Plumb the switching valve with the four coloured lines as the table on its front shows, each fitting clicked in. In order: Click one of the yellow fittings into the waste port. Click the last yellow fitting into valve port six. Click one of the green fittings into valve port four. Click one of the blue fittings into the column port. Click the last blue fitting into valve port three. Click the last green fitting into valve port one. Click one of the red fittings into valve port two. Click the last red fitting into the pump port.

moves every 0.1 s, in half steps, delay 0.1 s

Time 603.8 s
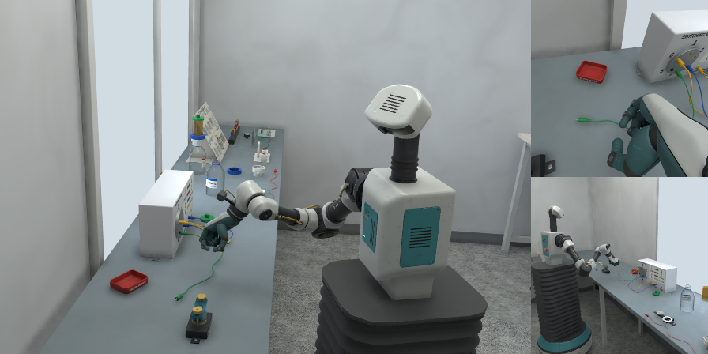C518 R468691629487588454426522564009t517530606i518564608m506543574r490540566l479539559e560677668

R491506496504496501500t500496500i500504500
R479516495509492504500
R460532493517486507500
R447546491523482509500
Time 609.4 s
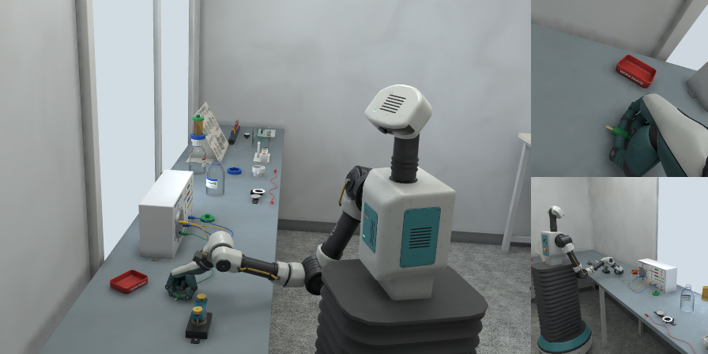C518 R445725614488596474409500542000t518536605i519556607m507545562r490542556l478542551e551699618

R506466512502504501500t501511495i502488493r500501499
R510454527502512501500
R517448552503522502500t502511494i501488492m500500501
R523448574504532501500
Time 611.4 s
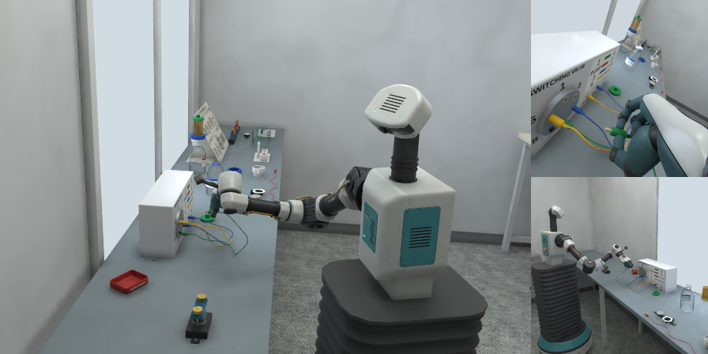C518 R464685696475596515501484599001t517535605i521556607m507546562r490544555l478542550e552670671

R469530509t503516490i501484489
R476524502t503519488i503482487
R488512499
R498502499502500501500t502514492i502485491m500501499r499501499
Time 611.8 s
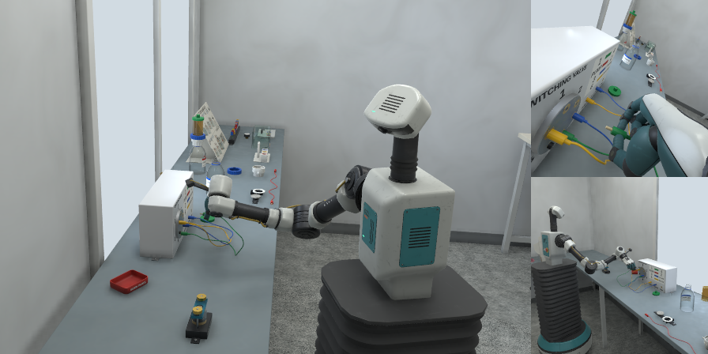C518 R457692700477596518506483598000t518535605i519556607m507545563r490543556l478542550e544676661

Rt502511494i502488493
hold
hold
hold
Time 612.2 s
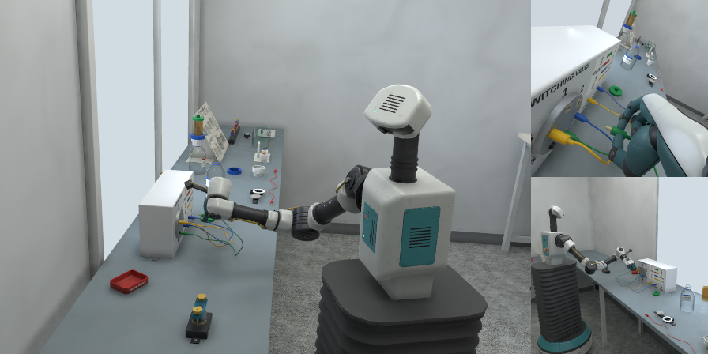C518 R457692700476595518506483598001t519535605i520556607m507546562r489544555l478542550e544676661

hold
R491496499m500499501r500500501
R481496499501502498500
R463494500501504496500
R453494500501506496500
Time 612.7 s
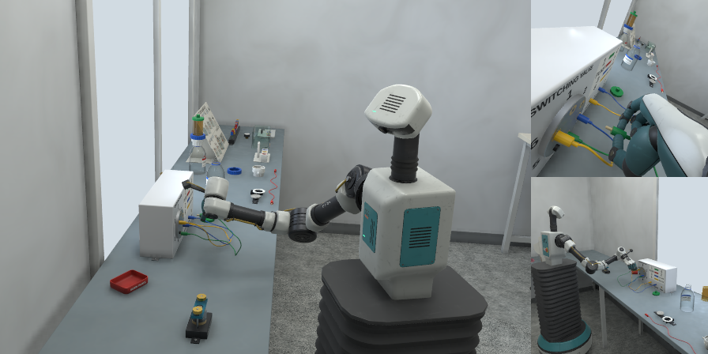C518 R454692700478596519507483598000t519535605i520556607m507545563r490543556l478542551e539676657

R448494499500506497500
R456496500501504498500
R467494501501502498500
R483494500
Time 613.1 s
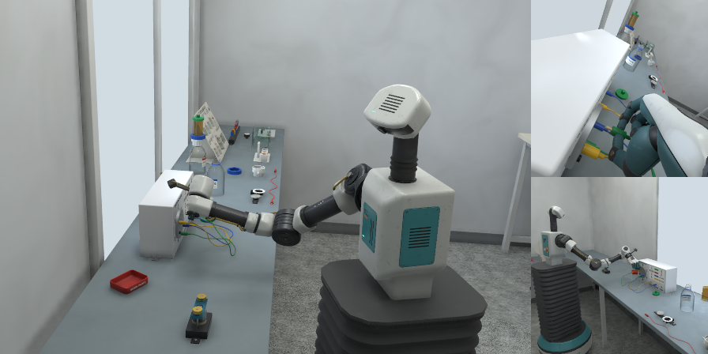C518 R444692700481596519509482598000t519535605i520556607m507545563r490544556l478542551e527673648

R494494498
hold
R503496500
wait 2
R497496500500498503500
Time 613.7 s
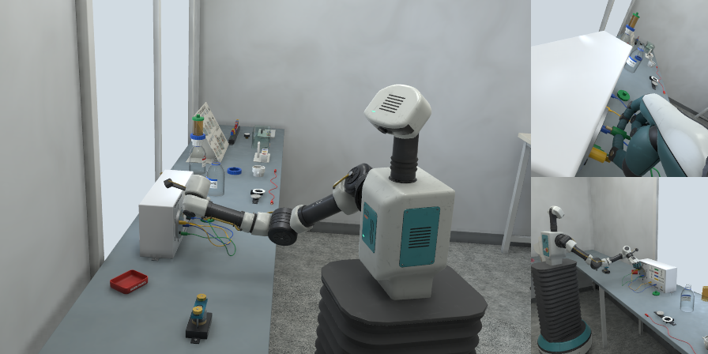C518 R443692700481596519509482598000t519535605i520556607m507545563r490544556l478542551e526673647

R494496501
R494496501500498503500
R493496500
R493496500
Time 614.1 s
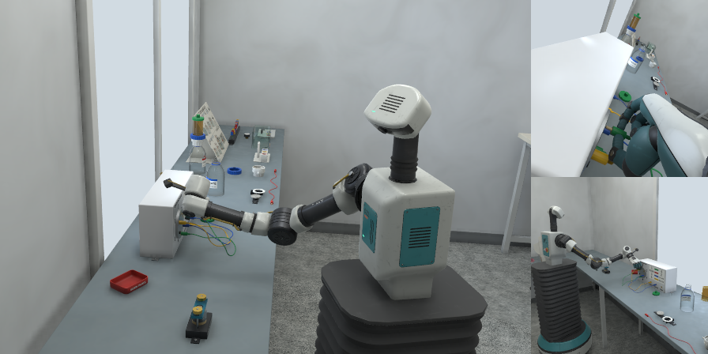C518 R442692701479596519508482598000t519535605i520556607m507545563r490544556l478542551e525672646

R494494498
R492494497499502502500t502513493i502486491
R492496497t503516491i503484489
Rt504519488i504482486
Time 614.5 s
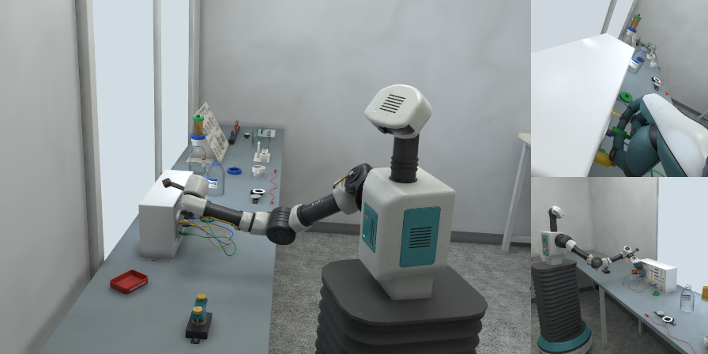C518 R440691701479596519509483598000t517535605i519556607m507545563r490544556l478542551e523671645

Rt504522486i505479484
R497496498t505524484i506477482
Rt505526481i506475479
hold
hold
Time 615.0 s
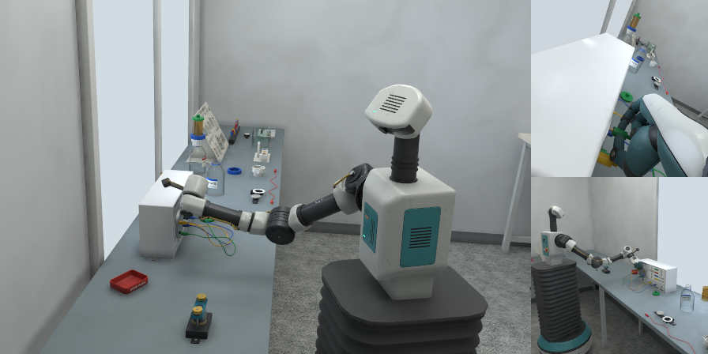C518 R440692701479596519509483598000t517536605i519556607m507545563r490544556l478542551e523671645

R494496498502502501500
R492496497
R492496497499502502500
R492494497499502502500
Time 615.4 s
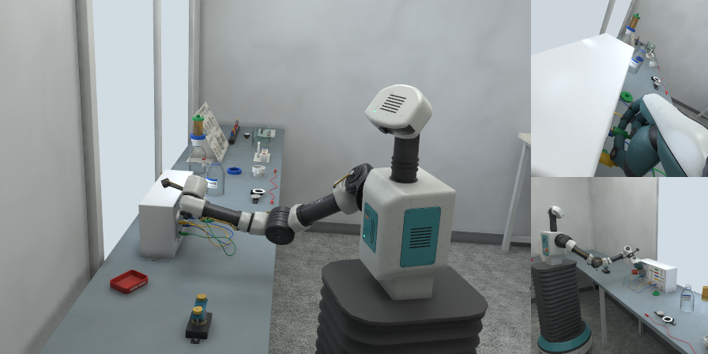C518 R440692701479596520510482598000t517536605i519556607m507545563r490544556l478542551e523671644

hold
hold
hold
hold
R491496499500502500500
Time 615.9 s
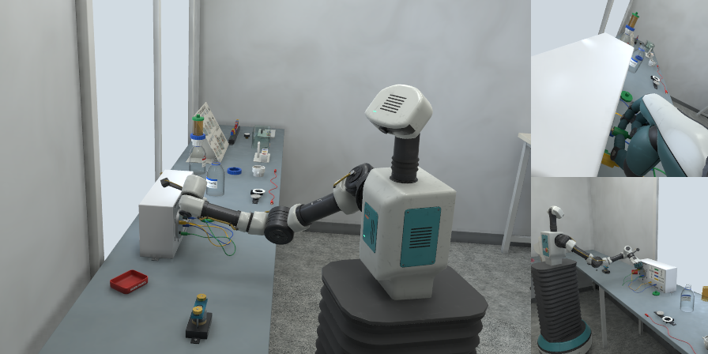C518 R440692701479596519511483598000t517536605i519556607m507545563r490544556l478542551e522671644

R488496499502504501500
R485494497500504503500
R485496497499504502500
R485496497499502502500
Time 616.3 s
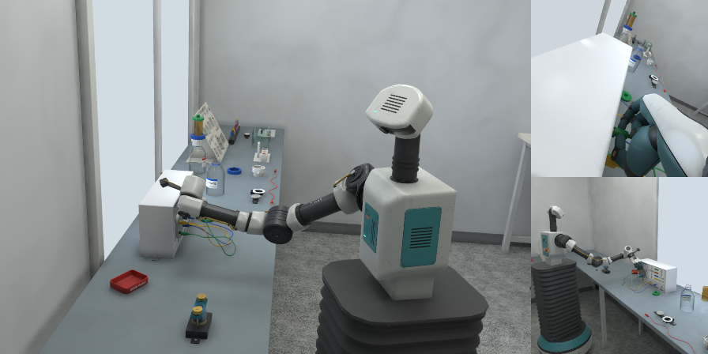C518 R439692701479596520514482597000t516536605i519557607m507545563r490544556l478542551e521670643

hold
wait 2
R486496495
R482496494500502500500
hold
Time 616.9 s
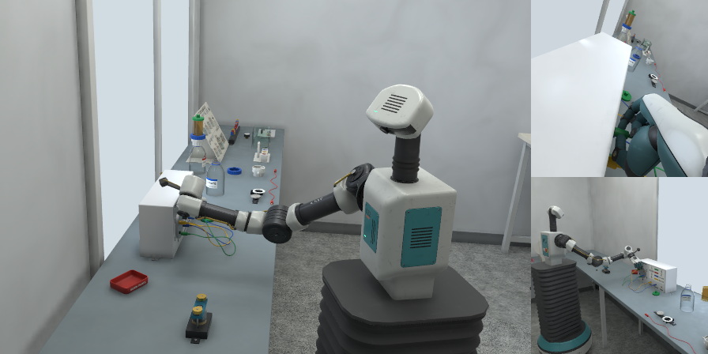C518 R439692701479596520515483597000t515537605i519557607m507545563r490544556l478542551e520669643

R480496493500502503500
hold
hold
hold
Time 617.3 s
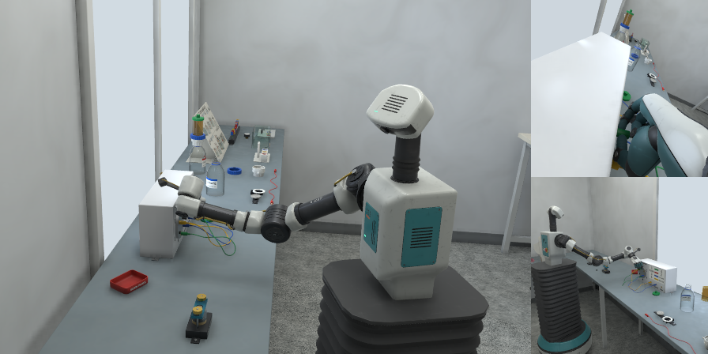C518 R438692701479595521517482597000t513537604i519557607m507545563r490544556l478542551e519669642

R483494493
R481494491
R480494490500500500500
hold
R480494490499500502500
hold
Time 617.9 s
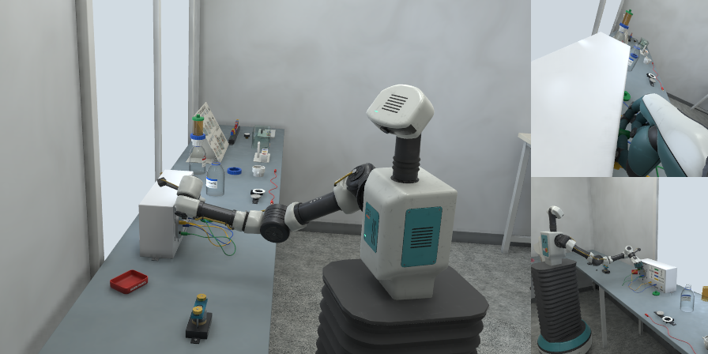C518 R438692701479595521518482597000t512538604i519557607m507545563r490544556l478542551e518668641

R481494491
hold
hold
hold
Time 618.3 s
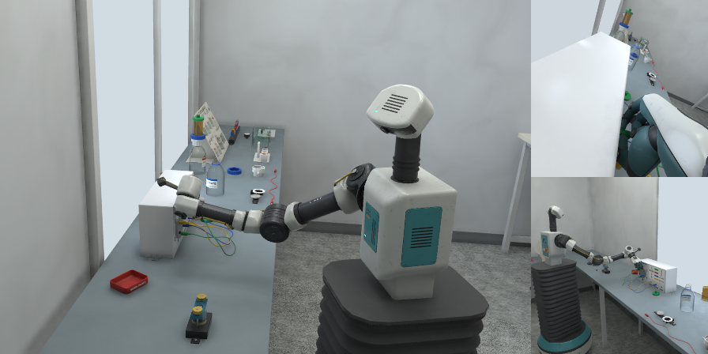C518 R437692700479595521518483597000t512538604i519557607m507545563r490544556l478542551e518668641

R486496492
R485496494
R485496494500500500500
R484498495
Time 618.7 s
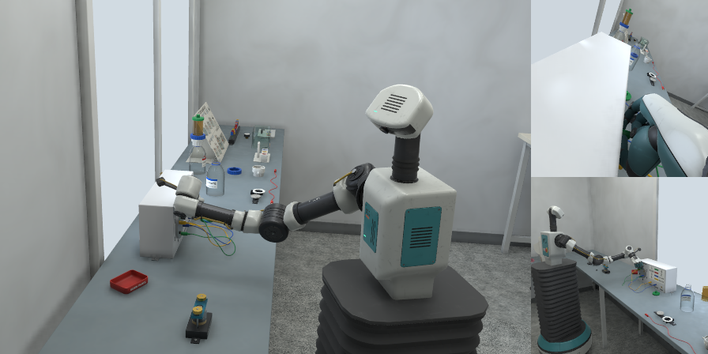C518 R437692700479595521518483597000t512538604i519557607m507545563r490544556l478542551e517667640

hold
hold
hold
R494496495
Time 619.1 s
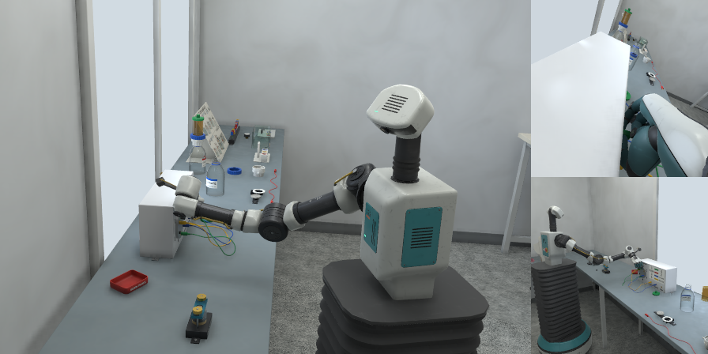C518 R437692700479595521519483597000t512538604i519557607m507545563r490544556l478542551e517667640

R501496496
R507496498500500500500
R510496497
hold
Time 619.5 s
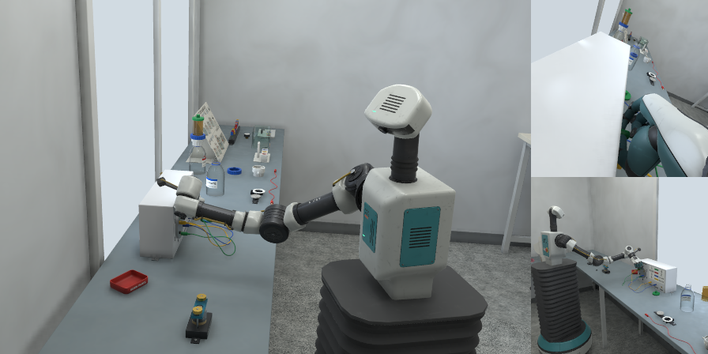C518 R438692700478595521519483597000t514537605i519557607m507545563r490544556l478542551e519669642

hold
R507494498t506521485i505477482m500501499r500500499
Rt505518488i504480486m500501498r500501498l500501499
Rt504514491i503484489
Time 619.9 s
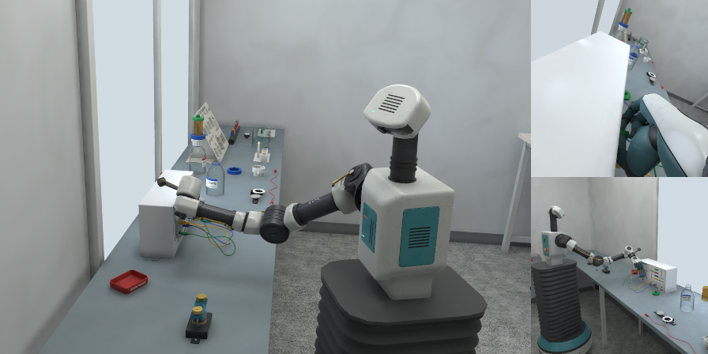C518 R438692700479595521519483597000t515537605i519557607m507545562r490543556l478542550e519669642

R504496498r500500499
Rm500500501l500500501
Rr500499501
hold
Rt502510495i502489494
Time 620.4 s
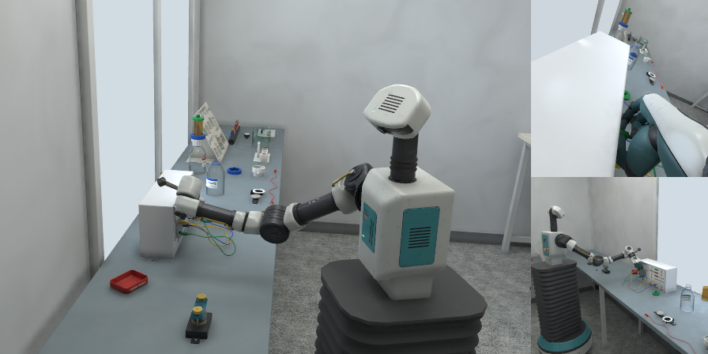C518 R438692700479595521519483597000t515536605i519557607m507546562r490543555l477543550e519669642

Rt500502499i500498499r500501499
Rt500498500i499501500m500500499l500500499
Rt500496501i498503500
Rt500494501i498506499m500499501r500499501l500499501
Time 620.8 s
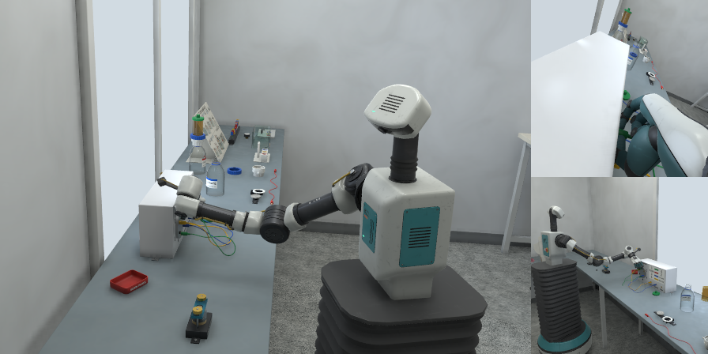C518 R438692700479595521519483597003t515534605i520558608m507546561r490544555l477543550e519669642

Rt502494501i499506499m500499505r500499503l501499503
Rt502498500i498504500m500500507r500497506l501499504
Rm500501507r500496506l501498506
R504492498t501501500m500500506r500498506l501499503
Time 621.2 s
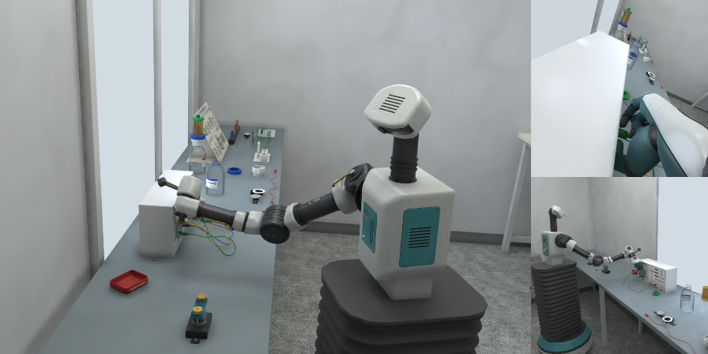C518 R438692700479595521519483597011t517529606i518565607m507545567r490541559l478541553e519669642

R507486498i500499500m500499505r500500504l501498503
R515478496m500498504r500501503l501499503
R528468493m500500501r500500502
R544460490m500500501
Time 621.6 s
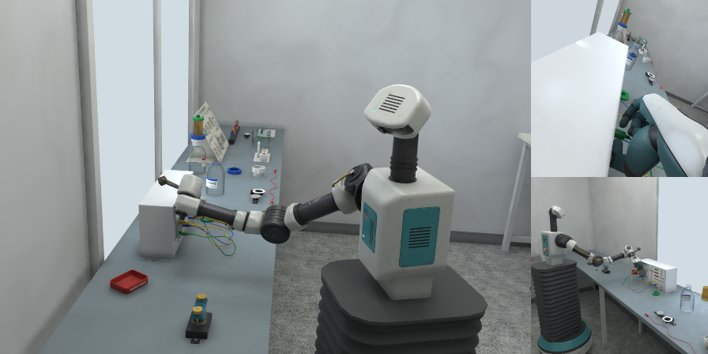C518 R440689700479595521519483597009t517530606i518564608m507544573r490540565l479539558e521670644

R564454490r500500501l500500501
R576452491499498502500
R570452492494492501500
R549452494490482503500
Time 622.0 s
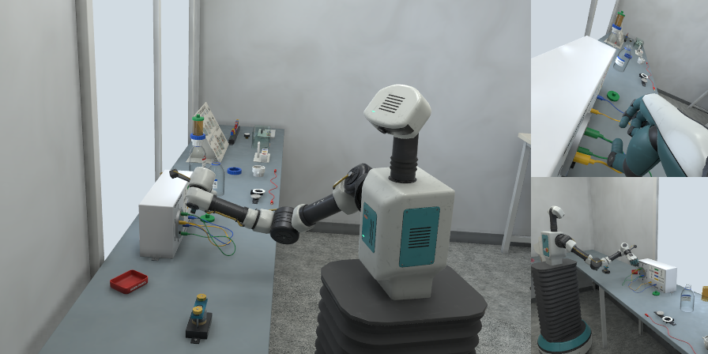C518 R450682699478595521519483597009t517530606i518564608m507544574r490540566l479539559e529673651

R514452495485472504500
R484450495479462505500
R460450498475454504500
R450450501475452507500
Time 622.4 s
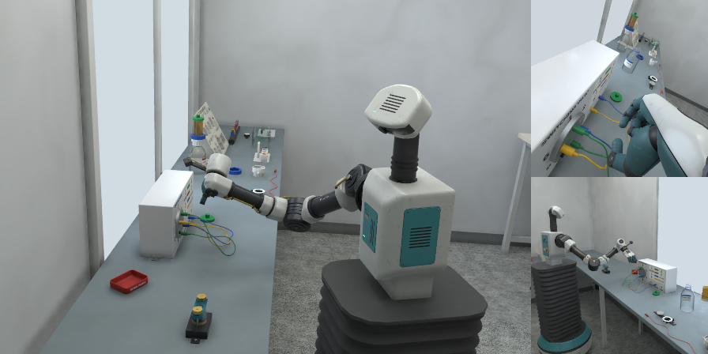C518 R454674698473596508502492600009t517530606i518564608m507544574r490540566l479539559e538667665

R450454501477456508500
R457460501481462506500
R470470500486474505500
R481480499490484503500
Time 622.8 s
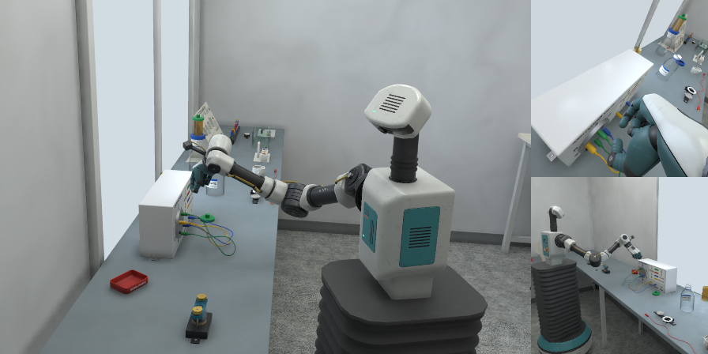C518 R443665697471594482469509595009t517530606i518564608m507544574r490540566l479539559e535657670

R493490500496492502500
hold
R503496500
hold
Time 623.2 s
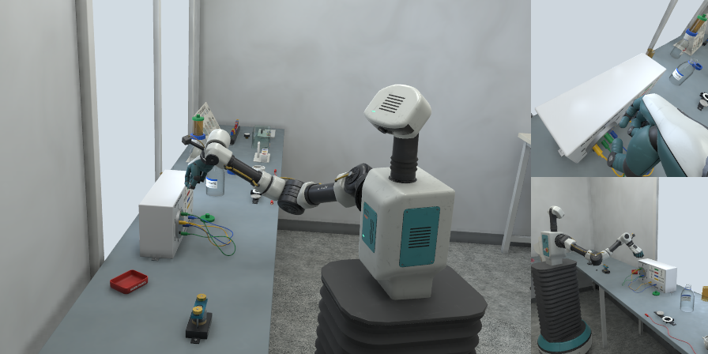C518 R441664697472593478464511593009t517530606i518564608m507544574r490540566l479539559e534656670

hold
R502496497
hold
R501496496
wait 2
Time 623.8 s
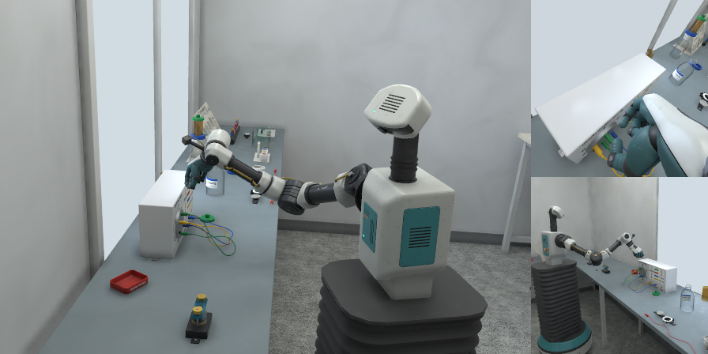C518 R441663697471593478464511593009t517530606i518564608m507544574r490540566l479539559e534656670

hold
hold
B499497500
B498494499
B497490497
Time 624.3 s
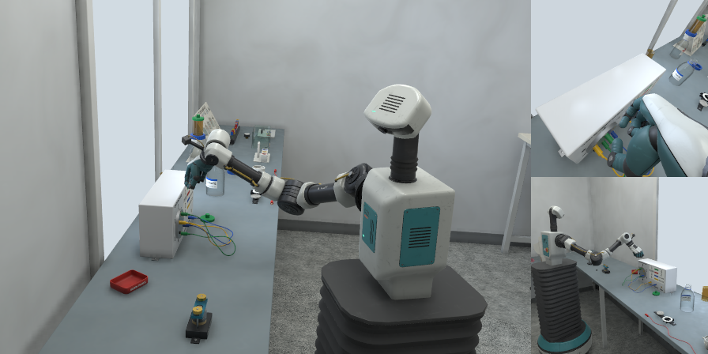C518 R441663697471593478464511593009t517530606i518564608m507544574r490540566l479539559e534656670

R504498501 B496486495
B494482495
B493479494
B492477493
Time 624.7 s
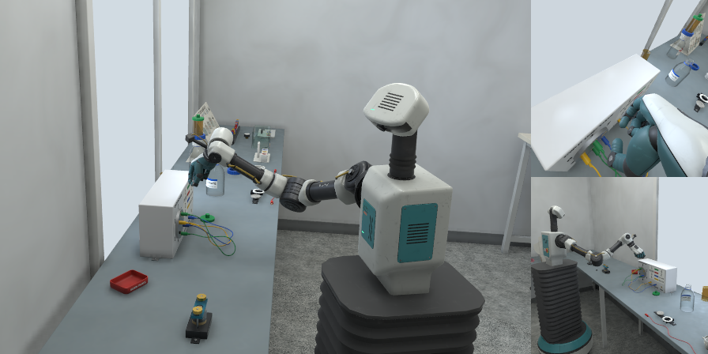C518 R444664706471593478466511593009t517530606i518564608m507544574r490540566l479539559e536656677

B491474492
B489471491
B488468490
B488465489
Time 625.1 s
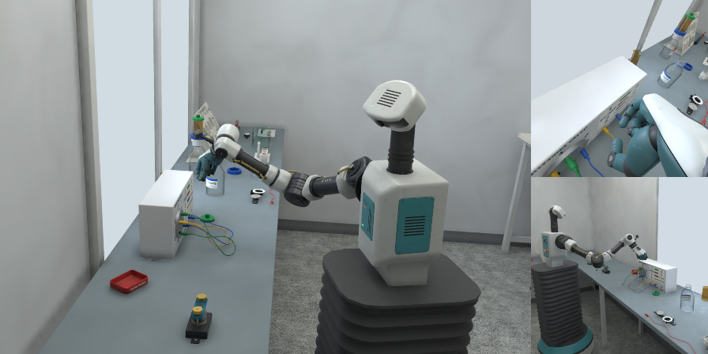C518 R450663724470593479468511594009t517530606i518564608m507544574r490540566l479539559e542656693

B487463489
B486461488
B486459488
B486458487
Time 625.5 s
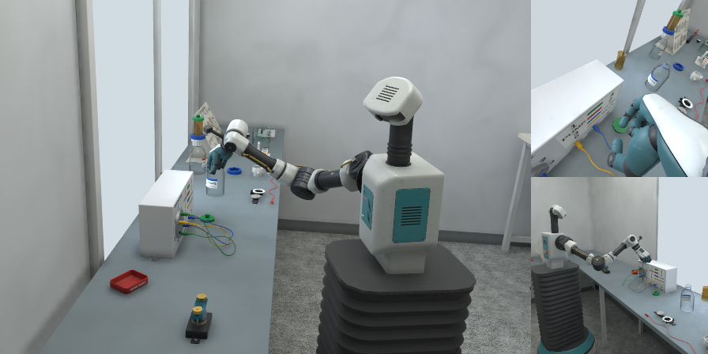C518 R458663746470593480472511595009t517530606i518564608m507544574r490540566l479539559e549656712

B485457487
B484456486
B484456486
B484456486
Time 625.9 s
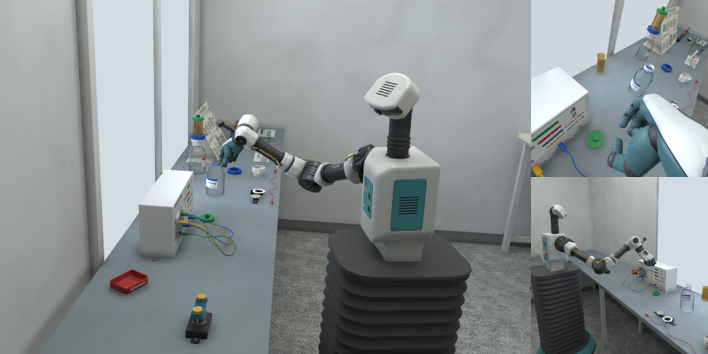C518 R469664771469593481476511596009t517530606i518564608m507544574r490540566l479539559e558656734

B484456487
B485456487
B485456487
B485458487
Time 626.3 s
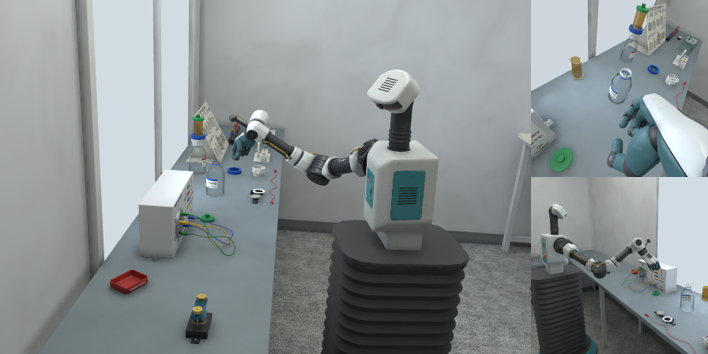C518 R479663793468593483479511597009t517530606i518564608m507544574r490540566l479539559e565656749

B485459487
B486460487
B487462488
B488465489
